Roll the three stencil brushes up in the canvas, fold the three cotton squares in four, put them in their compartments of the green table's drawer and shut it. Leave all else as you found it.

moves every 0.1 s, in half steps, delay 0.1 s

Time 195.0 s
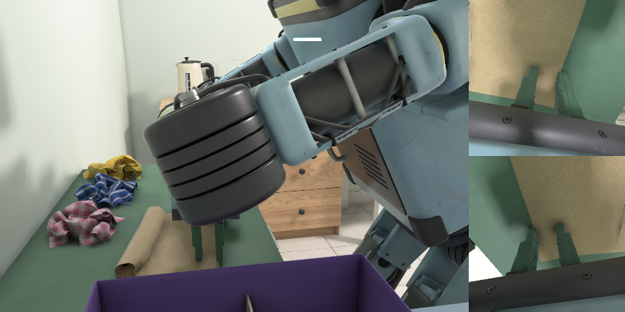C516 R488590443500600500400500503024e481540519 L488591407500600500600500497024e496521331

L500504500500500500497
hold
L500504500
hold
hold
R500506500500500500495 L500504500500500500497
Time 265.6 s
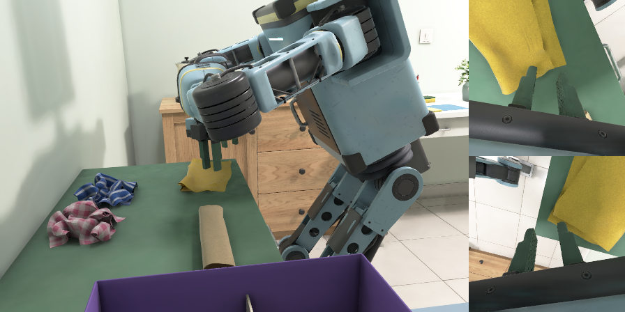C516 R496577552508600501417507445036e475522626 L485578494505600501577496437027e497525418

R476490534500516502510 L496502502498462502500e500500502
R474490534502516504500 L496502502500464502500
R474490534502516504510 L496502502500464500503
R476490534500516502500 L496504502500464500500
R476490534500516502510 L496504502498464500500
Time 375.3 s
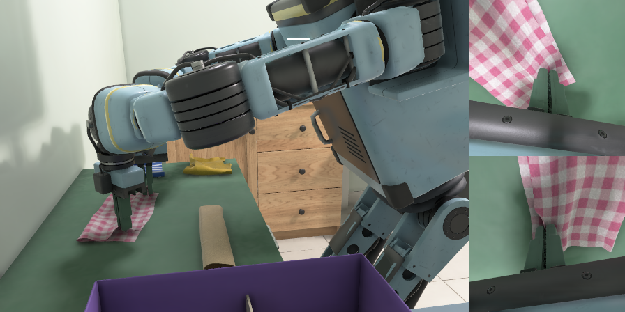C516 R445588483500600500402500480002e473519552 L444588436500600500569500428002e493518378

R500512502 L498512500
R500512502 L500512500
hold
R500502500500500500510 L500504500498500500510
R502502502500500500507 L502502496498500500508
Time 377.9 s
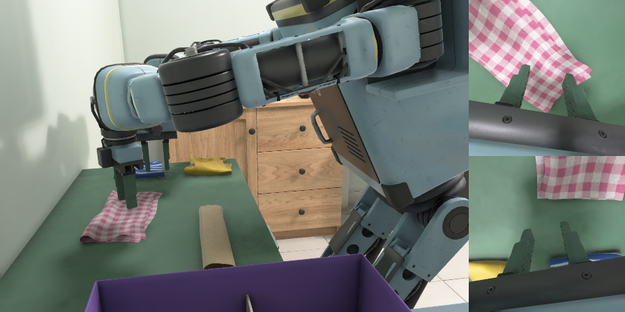C516 R450577500499600500402499483037e478512570 L443578447500600500551500414045e489513385

R510464579500504498500 L483484581500536500500
R510464579500504500504 L483504583500536500500
R510466579500504500500 L485514583500534500500
R510466579500504500504e546472559 L485514583500534500500
R509466581500504498500 L485516585500534500500
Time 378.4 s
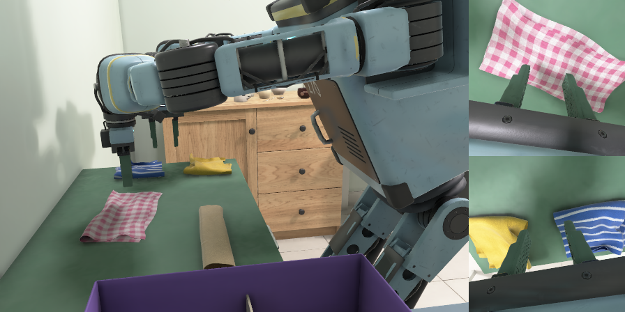C516 R453567521499600500401499486046e488507589 L438575469500600500520500402045e484512407

R508468575 L485514579502530502500
R505480545500502500500 L493508549502520502500
R502492514
hold
hold
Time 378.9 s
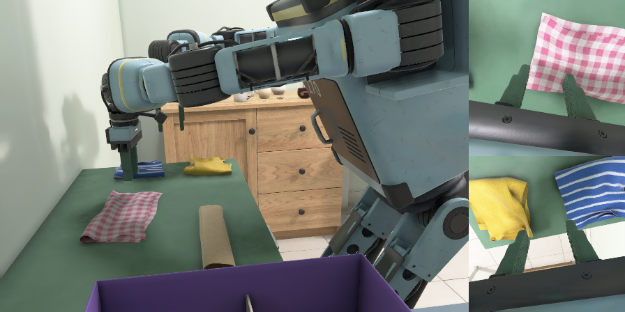C516 R455561536500600500401500489050e498503599 L436578485500600500498500400045e486513426

R500502500
hold
R500502500 L498500502
R500502500
hold
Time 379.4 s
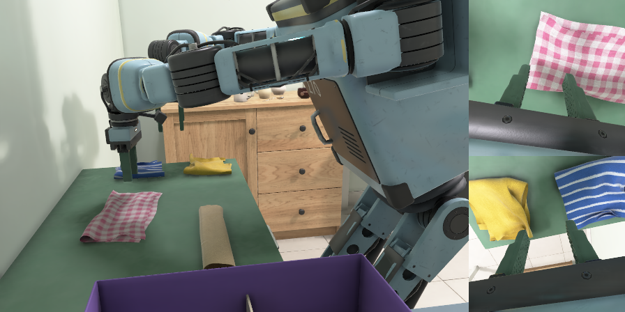C516 R454561536500600500401500489050e498503599 L436578484500600500498500400045e486513427

hold
hold
L500500498 B500499500
L501500492 B500497500
R500500502 L502500486 B500494500
L502500482 B500490500
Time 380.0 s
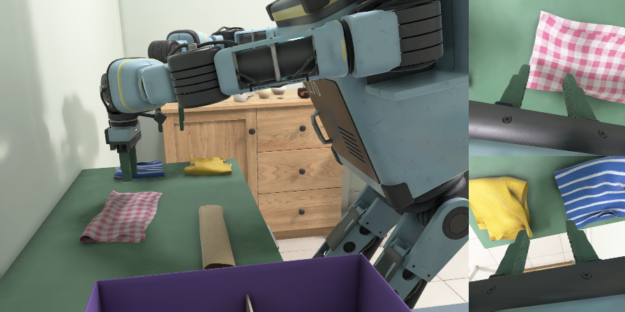C516 R454561537500600500401500489050e498503600 L436578484500600500498500400045e486513426

L502500480 B500488500
L503500476e495494471 B500487500
L503500474 B500486500
L503500472 B500487500
L502500478 B500488500
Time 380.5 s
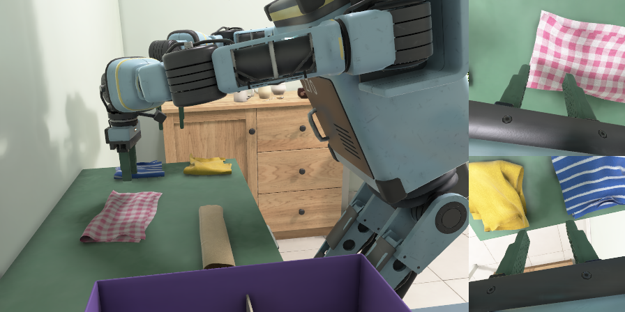C516 R454561544500600500401500489050e497503606 L435578484500600500498500400045e484512425

L502500482 B500490500
L501500486 B500493500
hold
hold
hold
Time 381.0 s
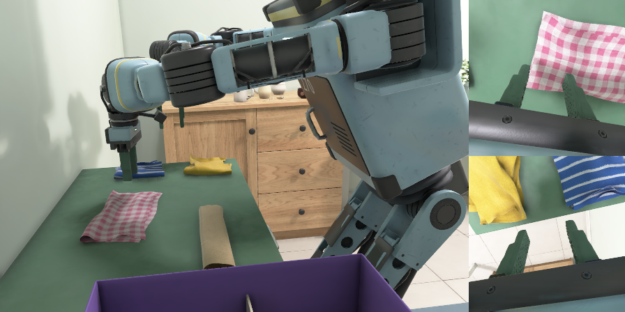C516 R453561548500600500401500489050e497503611 L436578485500600500498500400045e483513425

hold
L500500500
hold
hold
L500506500
L501532506494504499500
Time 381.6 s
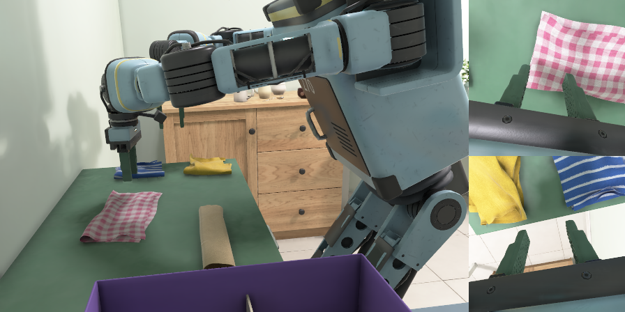C516 R453561548500600500401500489050e497503610 L436578485500600500498500400045e483513424

L503558512490508501500
L501556512494508501500
L500540504
L500524498500500500500
L500514500
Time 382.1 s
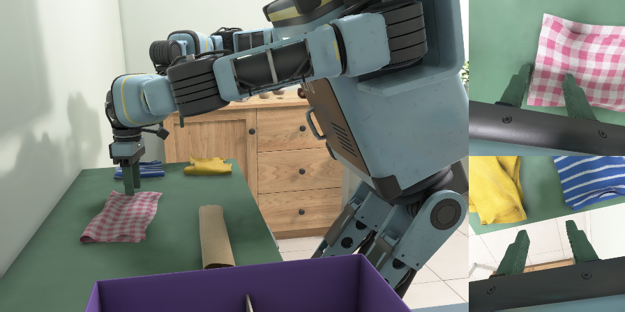C516 R453561548500600500401500489050e497503610 L436589486500600496493496400045e485518431

L500508502
L500508500
hold
hold
L500504496498500500495
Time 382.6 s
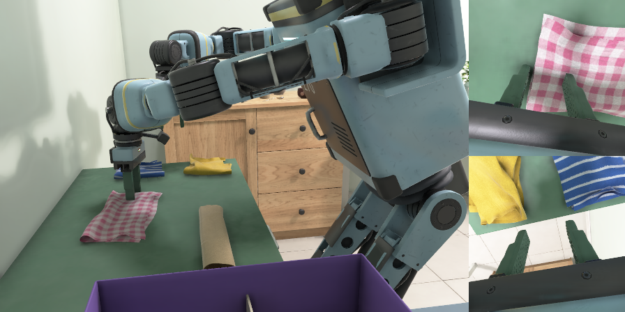C516 R453561548500600500401500489050e497503610 L436591486500600496494496400045e485520431

L501504494498500500490
L499504490496500500500
L499504488496500500492
L499504488
L499504488496500500494
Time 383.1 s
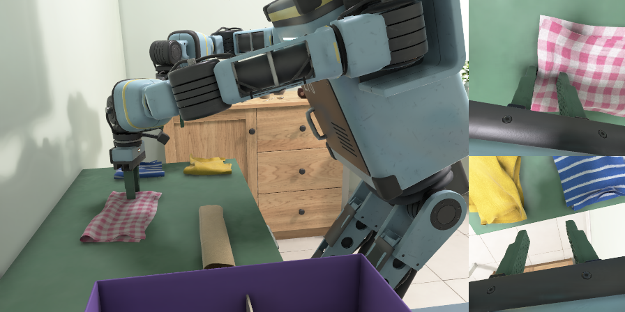C516 R453561548500600500401500489050e497503610 L436591486500600495493495400028e485519431

L500504486494500501500
L499504488494498501494
L498504486494498499500
L498504486494500499493
L498504486494500501500
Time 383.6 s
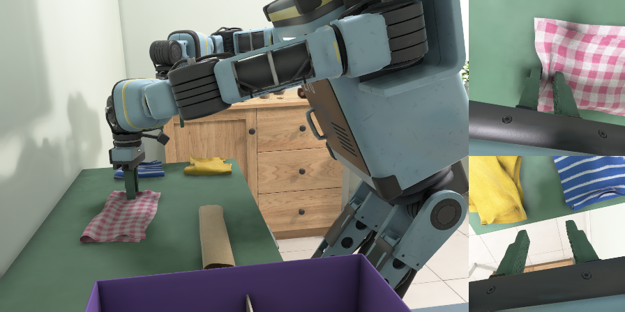C516 R453561548500600500401500489050e497503610 L436591484500600492494492400012e485519431

L499504488494500501496
L500504486
L499504488
L499502490
L499502492
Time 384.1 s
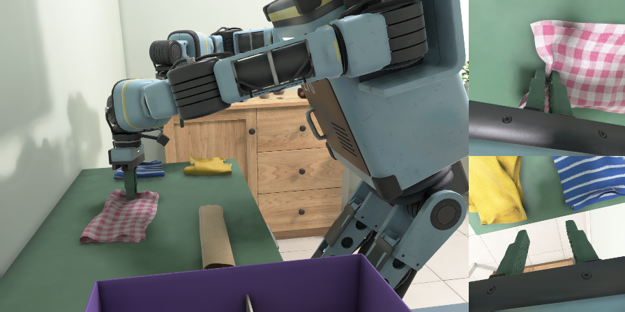C516 R453561548500600500401500489050e497503610 L436591482499600490494490401006e485519430

L499502494
hold
hold
hold
L499484488510500499500
L501466476520498498500
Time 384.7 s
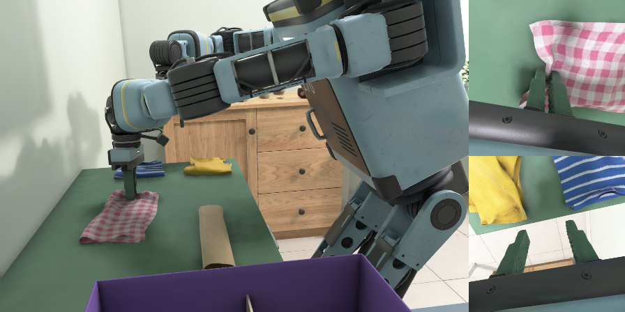C516 R453561548500600500401500489050e497503610 L436590481499600492494492400006e485519427

L499456468524498501495e495482417
L502456466524498501500e501482418
L502460464522500498500
L500464460522500498500
L501470456524498499500
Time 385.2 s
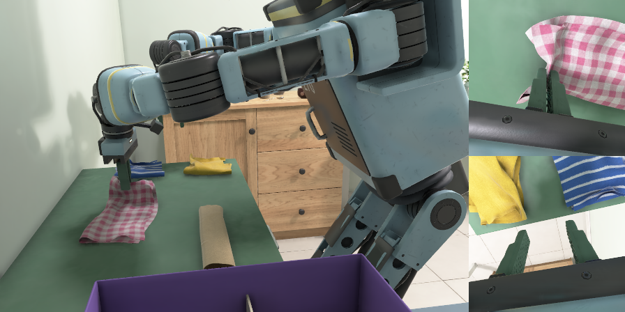C516 R453561548500600500401500489050e497503610 L436580472500599512495512401004e485515409

L501476452524498499500
L503484450524500499500
L503490450524500499500
L501494450524498499500
L501500450522498498500
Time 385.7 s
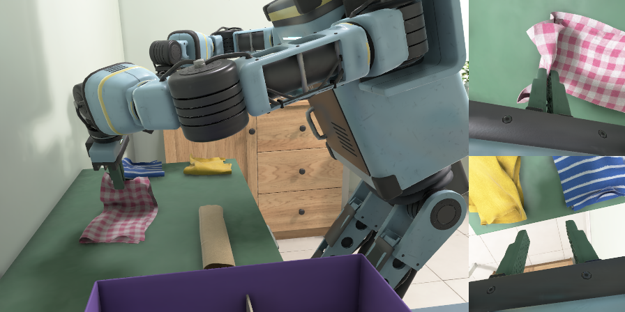C516 R453561548500600500401500489050e497503610 L436575459501594534496534406003e492518389

L501508450522498498500e534516449
L503516452524500499500e533520455
L503522454524500501500
L501526458524498501500
L500530460522498498500
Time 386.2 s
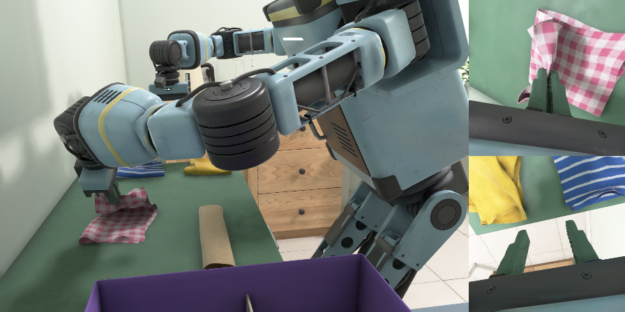C516 R453561548500600500401500489050e497503610 L437578446501584554497554416003e501524376

L502536464522498498500
L501540470524498499500
L501538476522498500500
L501524486514500501500
L500508496504500500500
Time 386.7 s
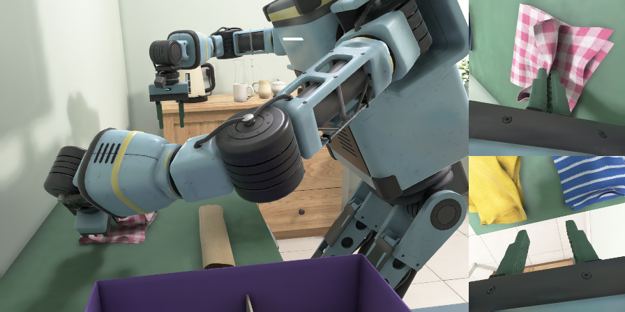C516 R453561548500600500401500489050e497503610 L437587438500571570499570429003e508533373

L500500500
hold
hold
L500498486
L501498476500500500510
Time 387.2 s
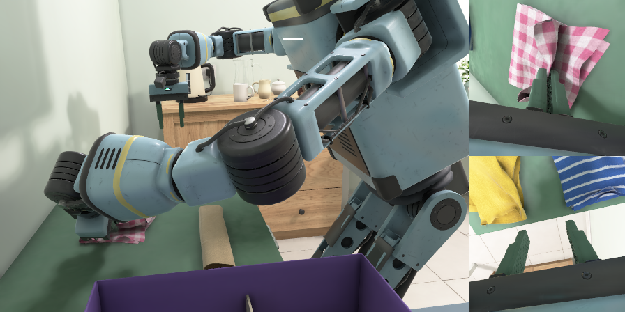C516 R453561548500600500401500489050e497503610 L437588437500571571499571429003e509534373

L500496484
L500494500500500500511
L499492508
L501492508500500500508
L501492508
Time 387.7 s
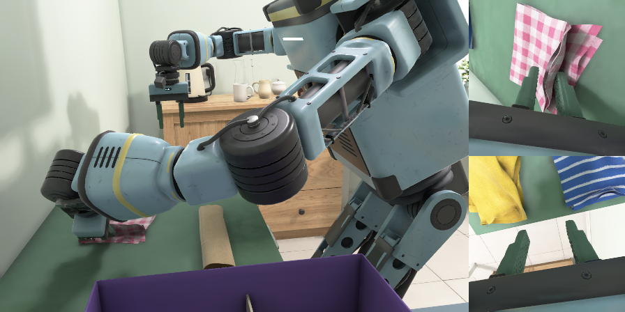C516 R453561548500600500401500489050e497503610 L437586435500571571499571429029e509533372

L500494502
L500494486490500499500e495480491
L499492468480500500500
L499486468476500499500
L501482476474500499500
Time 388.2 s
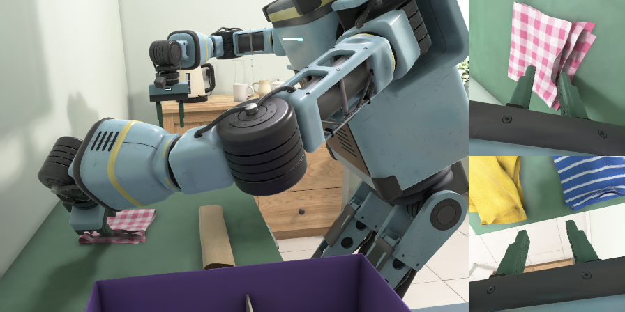C516 R453561548500600500401500489050e497503610 L437584432500577563499563423031e509530370

L498478482472500501500
L500478486472500501500
L500476496470500499500
L503474506466500498500
L505474513464502500500
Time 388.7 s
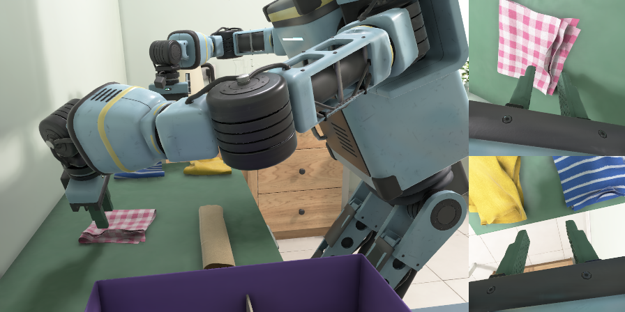C516 R453561548500600500401500489050e497503610 L437578428500591540499540409031e506521369

L505474513464502500500e471460523
L505472511466500500500
L503472508468500501500
L503484506480500500500
L502494502492500499500
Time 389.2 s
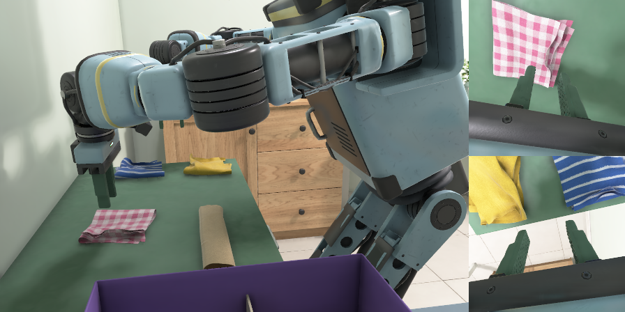C516 R453561548500600500401500489050e497503610 L439571431500599510499510401031e498512375

hold
hold
hold
hold
B497500500
B488500500
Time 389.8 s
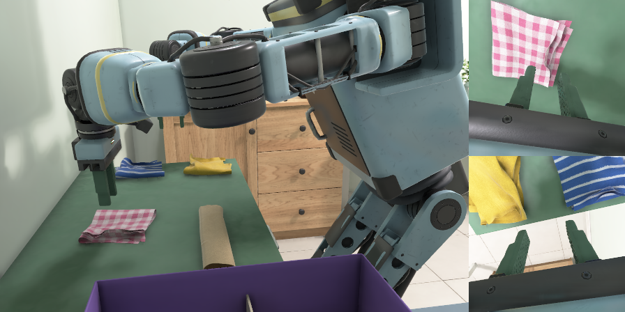C516 R453561548500600500401500489050e497503610 L439571431500600509499509400031e497511376

B474500500
B461500500
B450500500
B443500500
L500500500 B438500501
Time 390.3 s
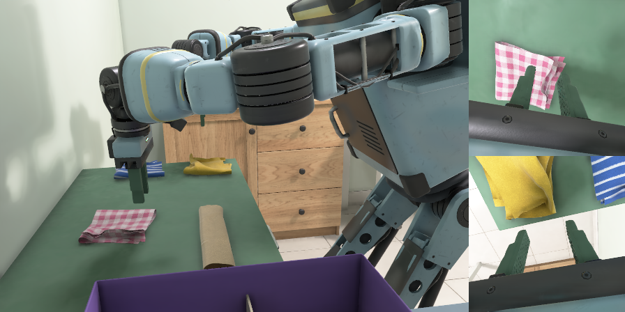C516 R472561550500600500401500489050e512503612 L457571433500600509499509400031e513511378

B438500501
B441500500
B446500500
B455500500
B466500500
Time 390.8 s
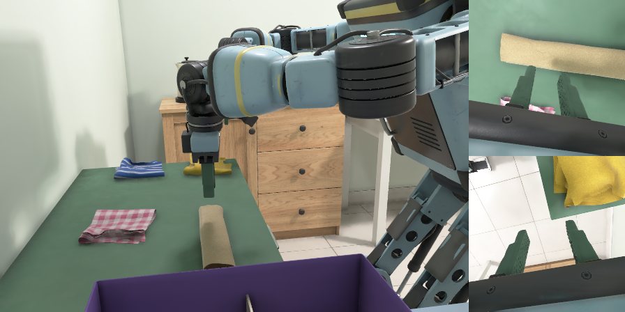C516 R504561553500600500401500489050e545503616 L490571437500600509499509400031e545511381

B478500500
hold
hold
hold
hold
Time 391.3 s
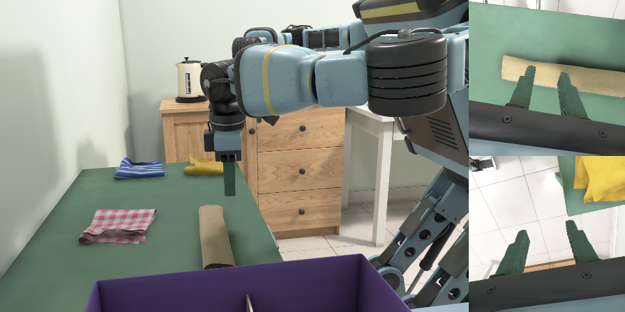C516 R511561554500600500401500489050e555503617 L497571437500600509499509400031e556511383

hold
hold
hold
hold
L511500507500486504500
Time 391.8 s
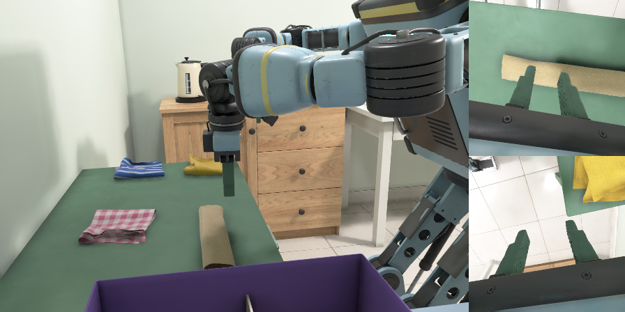C516 R511561554500600500401500489050e555503617 L497571437500600509499509400031e556511383

L525498515501474508500
L530498517501470510500
L528498517501468510500
L528498519501468510500
L528498517501468510500
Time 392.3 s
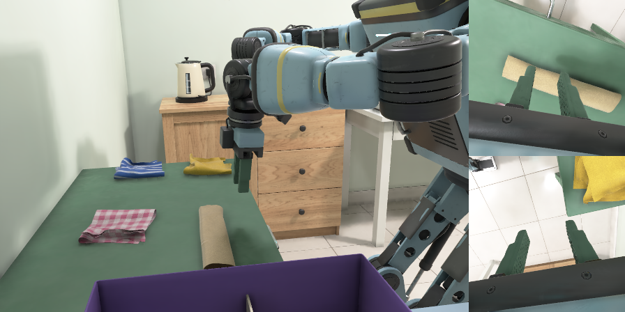C516 R511561554500600500401500489050e555503617 L503570441490599508523510403031e559512379

L528498517501468510500
L528498517501470510500
L528498517501470510500
L528500517499468510500
L528500517499468510500
